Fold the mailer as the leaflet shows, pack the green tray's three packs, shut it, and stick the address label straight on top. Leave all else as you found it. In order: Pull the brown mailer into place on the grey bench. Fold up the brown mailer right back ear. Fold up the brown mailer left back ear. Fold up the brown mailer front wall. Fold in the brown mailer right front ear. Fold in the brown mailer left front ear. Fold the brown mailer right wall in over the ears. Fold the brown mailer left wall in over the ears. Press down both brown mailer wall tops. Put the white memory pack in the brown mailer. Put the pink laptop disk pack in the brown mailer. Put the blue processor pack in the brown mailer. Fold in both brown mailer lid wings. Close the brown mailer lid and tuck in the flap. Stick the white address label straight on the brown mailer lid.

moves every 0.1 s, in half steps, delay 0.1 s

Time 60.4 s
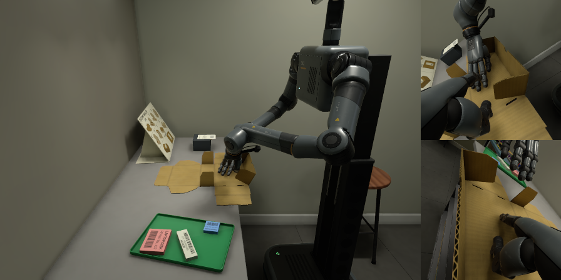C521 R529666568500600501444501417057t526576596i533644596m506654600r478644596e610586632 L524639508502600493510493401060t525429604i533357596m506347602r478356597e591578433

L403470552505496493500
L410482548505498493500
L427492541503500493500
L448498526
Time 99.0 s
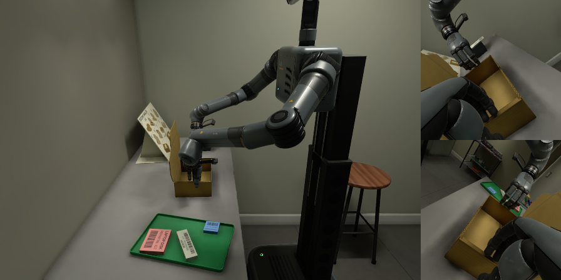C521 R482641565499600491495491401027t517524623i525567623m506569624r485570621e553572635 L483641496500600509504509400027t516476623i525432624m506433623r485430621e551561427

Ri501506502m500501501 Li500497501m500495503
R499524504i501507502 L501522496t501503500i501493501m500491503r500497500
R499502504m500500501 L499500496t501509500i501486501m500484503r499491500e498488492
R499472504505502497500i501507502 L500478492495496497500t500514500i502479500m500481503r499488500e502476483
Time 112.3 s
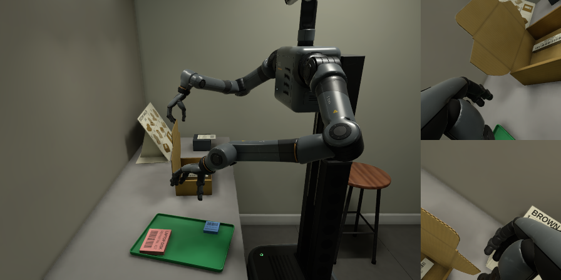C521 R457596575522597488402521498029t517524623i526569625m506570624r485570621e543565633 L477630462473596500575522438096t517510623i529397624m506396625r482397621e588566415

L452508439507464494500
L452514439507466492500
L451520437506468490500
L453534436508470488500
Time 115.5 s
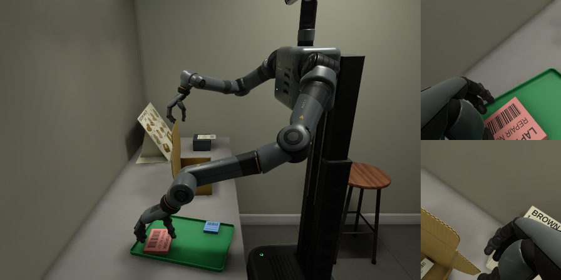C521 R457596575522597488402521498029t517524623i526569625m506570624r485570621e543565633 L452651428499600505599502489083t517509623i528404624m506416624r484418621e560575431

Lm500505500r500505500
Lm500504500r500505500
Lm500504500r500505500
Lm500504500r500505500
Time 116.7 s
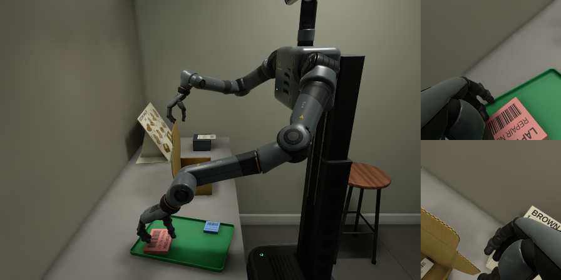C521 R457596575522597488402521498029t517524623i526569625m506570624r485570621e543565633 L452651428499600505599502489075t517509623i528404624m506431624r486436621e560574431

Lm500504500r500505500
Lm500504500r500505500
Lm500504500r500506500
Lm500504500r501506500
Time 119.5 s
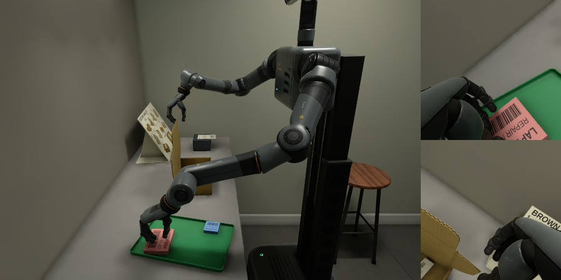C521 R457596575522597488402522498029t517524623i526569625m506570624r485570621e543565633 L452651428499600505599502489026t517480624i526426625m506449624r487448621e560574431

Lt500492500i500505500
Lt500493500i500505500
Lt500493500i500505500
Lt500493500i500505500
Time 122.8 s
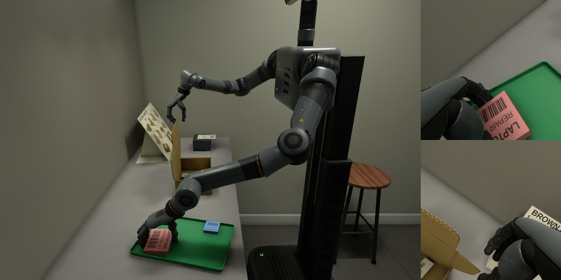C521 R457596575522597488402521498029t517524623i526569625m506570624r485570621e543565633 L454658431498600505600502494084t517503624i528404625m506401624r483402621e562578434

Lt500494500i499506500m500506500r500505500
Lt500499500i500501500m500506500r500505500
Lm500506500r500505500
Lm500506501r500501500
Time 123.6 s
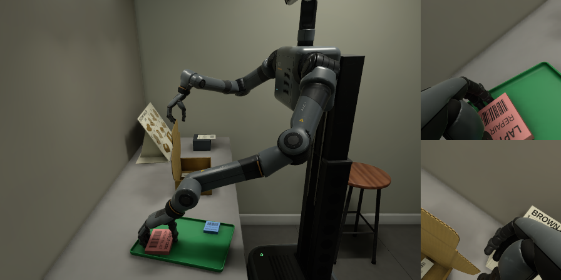C521 R457596575522597488402521498029t517524623i526569625m506570624r485570621e543565633 L454658431498600505600502494077t517502623i528409625m506409625r483408621e562578434

L500464498t501481501i499510500m500506500r500503500
L500464498
L500474500
Lm500506499r500503500
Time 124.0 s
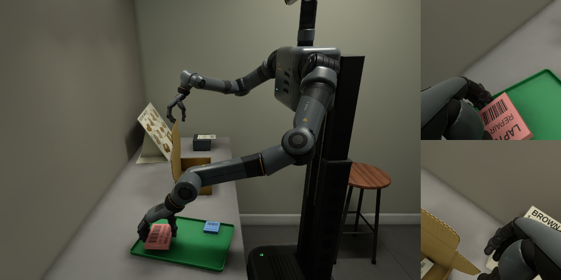C521 R457596575522597488402522498029t517524623i526569625m506570624r485570621e543565633 L454651430498600505600502494074t517500624i528410625m506409625r483409621e564577431

hold
hold
L510482518498508500500
L522464536498520500500
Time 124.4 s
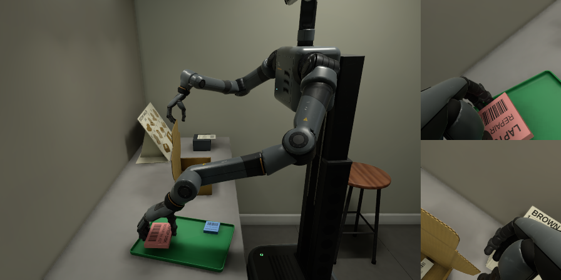C521 R457596575522597488402522498029t517524623i526569625m506570624r485570621e543565633 L455651431499600505600502493073t517500624i527410625m506410624r483409621e564577431

L533452550498530498500
L539448559500536498500
L541450565500538498500
L541456565500538500500
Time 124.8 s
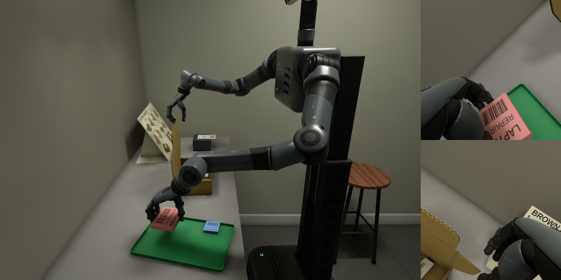C521 R457596575522597488402522498029t517524623i526569625m506570624r485570621e543565633 L462641442500600504596501471073t517500624i527410625m506410624r483410621e570574425

L541466567500538500500
L543474566500540498500
L545484566500540498500
L545490564500538500500
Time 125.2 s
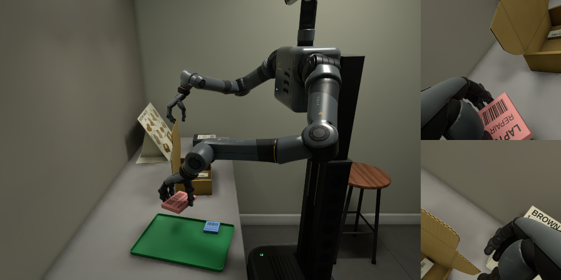C521 R457596575522597488402522498029t517524623i526569625m506570624r485570621e543565633 L471634456501600503584501445073t517500624i527410625m506410624r483410621e575569420

L545494564500538500500
L543496564500540498500
L537498566500540498500
L530498571498538500500t500483501r500503500
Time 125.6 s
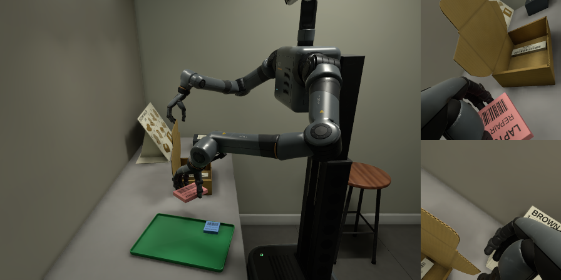C521 R457596575522597488402522498029t517524623i526569625m506570624r485570621e543565633 L481633469502600502565500424073t517500624i527410625m506410624r483410621e576568418

L518498574498538500500
L508498576500538500500
L499498580500538500500
L496500587500538500500
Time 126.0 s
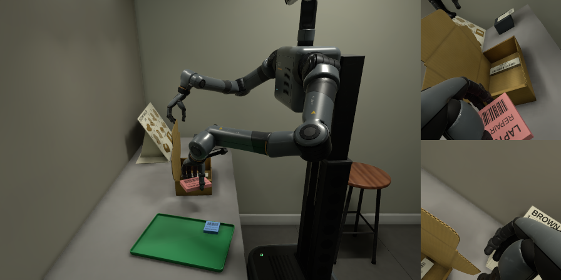C521 R457596575522597488402521498029t517524623i526569625m506570624r485570621e543565633 L484633485501600500541500409073t516500624i527410625m506410624r484410621e570569421

L496500593500536500500
L496502603502536500500
L495506608503532497500
L495514608505528495500
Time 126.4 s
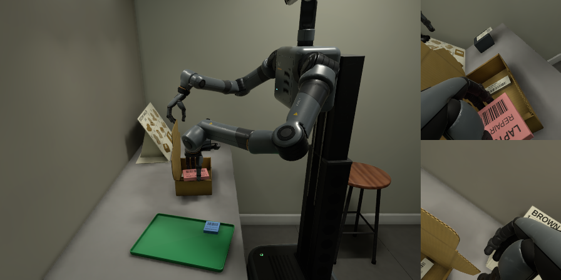C521 R457596575522597488402521498029t517524623i526569625m506570624r485570621e543565633 L483634506502600500514500401073t516500624i527410625m506410624r484410621e557572431

L494532595505518495500
L494552575503508497500
L497578542
L501594512500500500500
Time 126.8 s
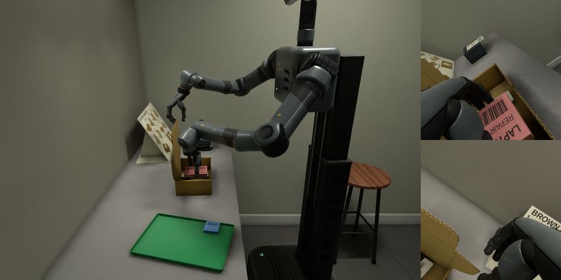C521 R457596576522597488402522498029t517524623i526569625m506570624r485570621e543565634 L482643525506600502502502400073t516500624i527410625m506410624r484410621e547576446

L502580498
L502552498
L500524498
hold
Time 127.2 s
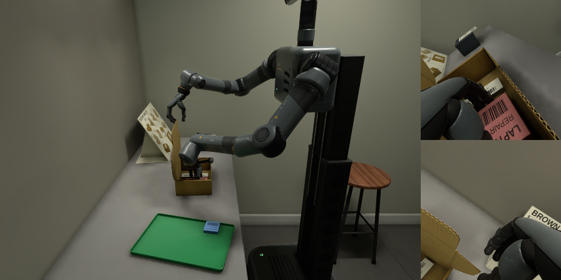C521 R457596575522597488402521498029t517524623i526569625m506570624r485570621e543565633 L482657525506600502503502400073t516500624i527410625m506410624r484410621e547580454

hold
hold
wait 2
L500500500t500491501i500505501m500503500r500502500
Lt500499500i500501500m500501500r500501500
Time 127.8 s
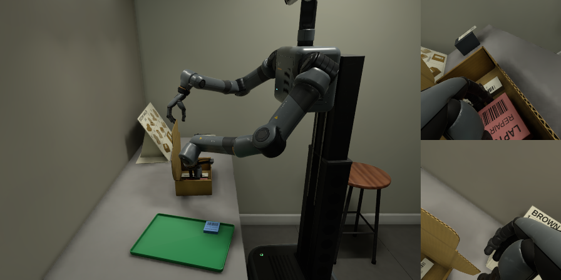C521 R457596575522597488402522498029t517524623i526569625m506570624r485570621e543565633 L482658525505600502503502400073t516500624i527410625m506410624r484410621e547580454

Lt500501500i500499500m500499500r500499500
Lt500501500i500498500m500498500r500498500
Lt500501500i500497500m500497500r500497500
Lt500501500i500497500m500497500r500497500
Lt500506500i501492500m500492500r499491500
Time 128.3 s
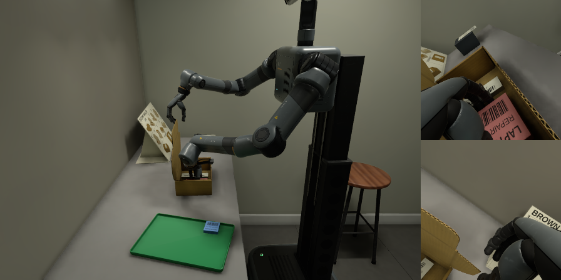C521 R457596575522597488402522498029t517524623i526569625m506570624r485570621e543565633 L482658525505600502503502400079t516503623i528407625m506407624r483407621e547580454

hold
Lt501503500
Lt501499501r500499500
Lm500499500
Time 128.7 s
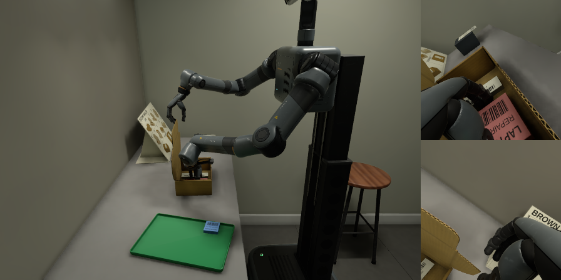C521 R457596575522597488402522498029t517524623i526569625m506570624r485570621e543565633 L482658525505600502503502400092t517509623i528400625m506400624r483399621e547580454

hold
L500486500
L500458500
L502428498500500502500
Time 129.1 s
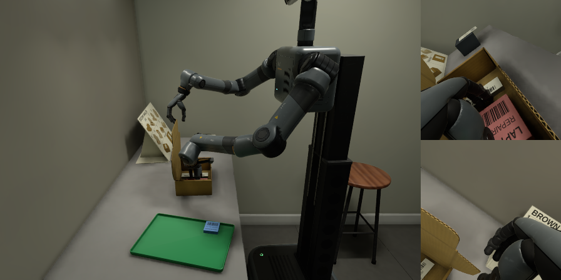C521 R457596575522597488402522498029t517524623i526569625m506570624r485570621e543565633 L482655525505600502503502400090t517507624i528400625m506400625r483399621e547580453

L505404495503502505500e503476450
L508406480504500507500
L509430455502494508500
L507460429500486508500
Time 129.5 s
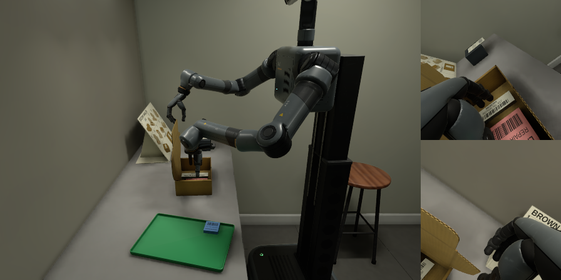C521 R457596575522597488402522498029t517524623i526569625m506570624r485570621e543565633 L483637522501600504503504400090t517507624i528400625m506400624r483399621e548576443

L504478405500480510500
L503490393500476510500
L508494388502472508500
L513496389503468505500
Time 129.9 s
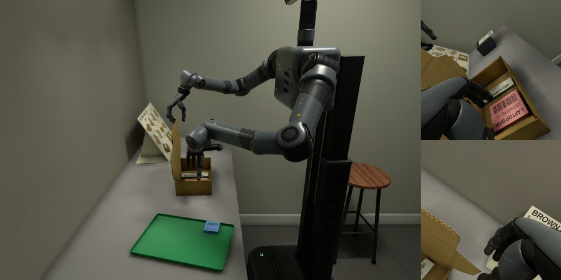C521 R457596575522597488402522498029t517524623i526569625m506570624r485570621e543565633 L484632502493600504518505402090t517507624i528400625m506400624r483399621e560573429

L516496396505464505500
L520496405505462505500
L522498415505462503500
L521500428507462503500
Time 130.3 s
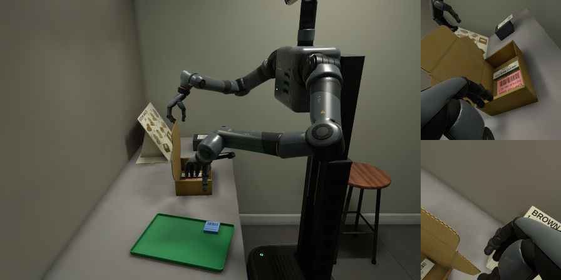C521 R457596575522597488402522498029t517524623i526569625m506570624r485570621e543565633 L487631480488599505544510411090t517507624i528400625m506400624r483399621e577568418

L519500438506460501500
L519502447506460499500
L517502455506462499500
L517508455503460497500
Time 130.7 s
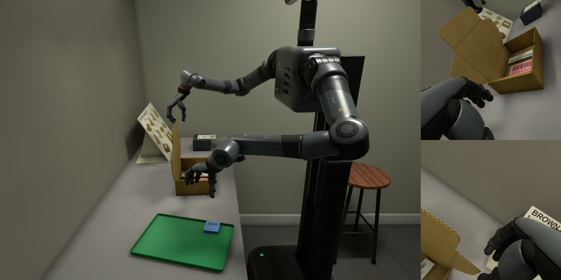C521 R457596575522597488402522498029t517524623i526569625m506570624r485570621e543565633 L491631467487599506568514428090t517507624i528400625m506400624r483399621e591565414

L517510455503460495500
L516520453505462493500
L518534453505462493500
L518550453502462491500
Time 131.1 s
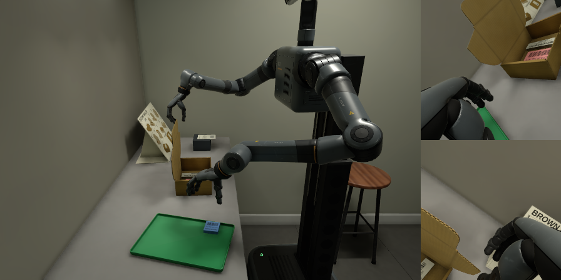C521 R457596575522597488402522498029t517524623i526569625m506570624r485570621e543565633 L495635457489599506586513451090t517507624i528400625m506400624r483399621e602568417

L516562453502462489500
L513564458501466487500
L513564466499472486500
L509550477500482490500
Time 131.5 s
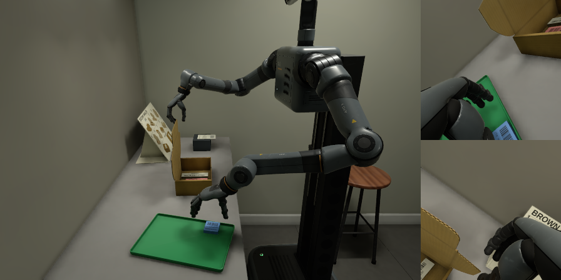C521 R457596575522597488402521498029t517524623i526569625m506570624r485570621e543565633 L498647448496600506597505475090t517507624i528400625m506400624r483399621e608576424

L502524491499492496500
hold
hold
hold
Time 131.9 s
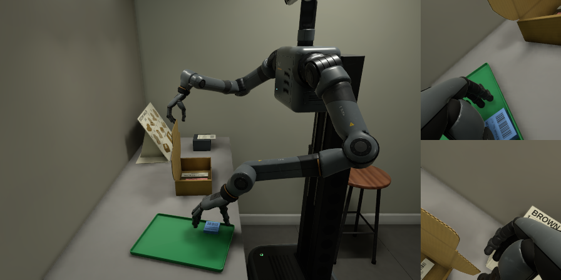C521 R457596575522597488402521498029t517524623i526569625m506570624r485570621e543565633 L499652446499600505598502481090t517507624i528400625m506400624r483399621e608580428

hold
L500504500t500498500i500503500m500503500r500503500
L500510500t500495500i500505500m500505500r501505500
L500512500m500505500r501506500
L500510502t500496500i500504500m500505500r501506500
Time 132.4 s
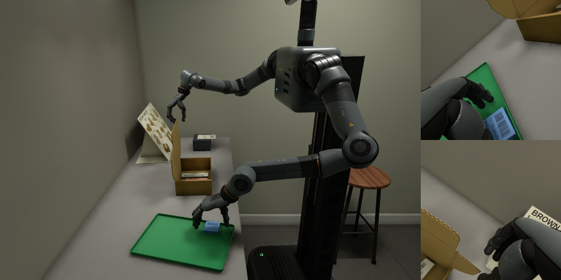C521 R457596575522597488402522498029t517524623i526569625m506570624r485570621e543565633 L499654446499600505598502481083t517503624i528404625m506403624r483403621e607580428

L500510502t500496500i500504500m500505500r501506500
L500510500t500496500i500504500m500505500r501506500
L500510500i500504500m500505500r501505500
L502510500t499497500i500504500m500505500r500505500
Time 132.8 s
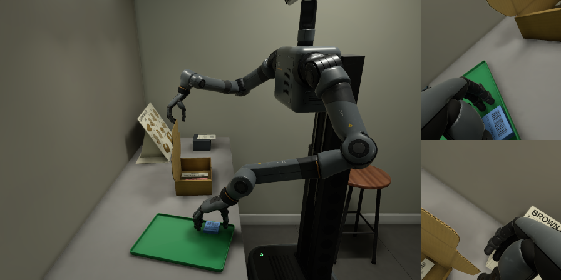C521 R457596575522597488402521498029t517524623i526569625m506570624r485570621e543565633 L499656446499600505598502481073t517498624i528408625m506409624r484410621e607581429

L502512500t499497500i500505500m500505500r500505500
L500510500t500497500i500505500m500505500r500505500
L500506502t500497500i500505500m500505500r500505500
Lt500496500i500505500m500505500r500505500
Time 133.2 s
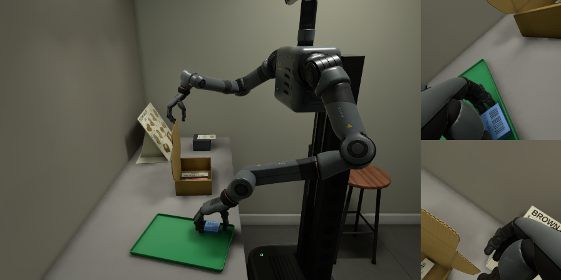C521 R457596575522597488402521498029t517524623i526569625m506570624r485570621e543565633 L499658446499600505598502481066t517497624i527414625m506415624r484416621e607581429

Li500505500m500505500r500505500
Lt501495500i500505500m500505500r500505500
Li500505500m500505500r500505500
Lt500495500i500505500m500505500r500505500
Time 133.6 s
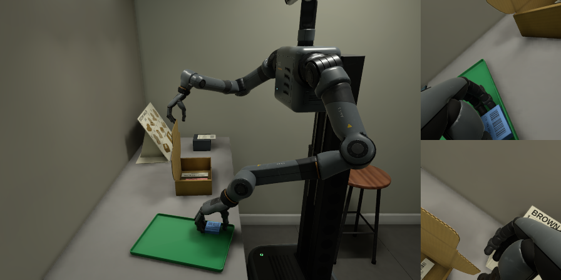C521 R457596575522597488402521498029t517524623i526569625m506570624r485570621e543565633 L499658446499600505598502481059t516496624i527420625m506420624r485422621e607581429

Lt500494500i500505500m500505500r500505500
Lt500494500i500505500m500505500r500505500
Lt500494500i500505500m500505500r500505500
L500500500t500494500i499505500m500505500r500500501
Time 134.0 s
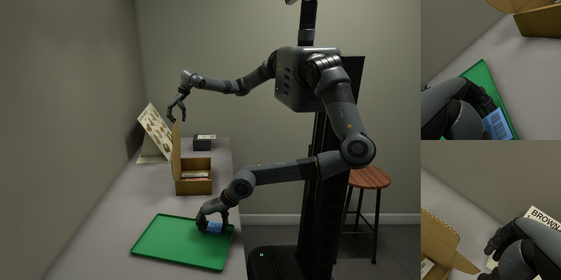C521 R457596575522597488402521498029t517524623i526569625m506570624r485570621e543565633 L499658446499600505598502481051t516493623i526426625m506426624r485428621e607581429

L500476500t500498500i499505500m500505500r500499500
L500452500t501495500i500502500m500500499r500501500
L500458500t501490500i500504499m500501499r500502499
Lt501484499i500506498m500502499
